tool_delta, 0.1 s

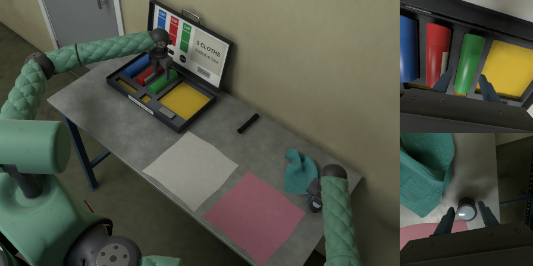R 489 1287 659, 0 100 0, 76 0 -65, 55. L -137 1228 1289, 0 100 0, 77 0 -63, 60. Base. Camera 1317, 3 79 61, 100 -3 0

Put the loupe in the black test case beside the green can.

R500500500500500500495 L500501490500500500500 B500500500
